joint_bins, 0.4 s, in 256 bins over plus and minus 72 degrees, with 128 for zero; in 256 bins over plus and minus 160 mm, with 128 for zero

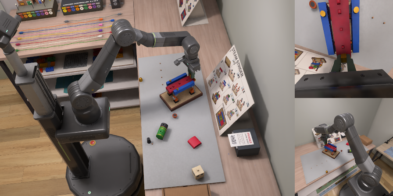R joints -18 51 59 0 70 -8, 677 130 151, 0 0 -100, -44 90 0, 15. Torso joints 478. Base. Camera 524 -1143 1548, -6 63 -77, 99 -5 -12

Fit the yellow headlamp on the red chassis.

128 128 129 128 127 128 0 128 128 128 128
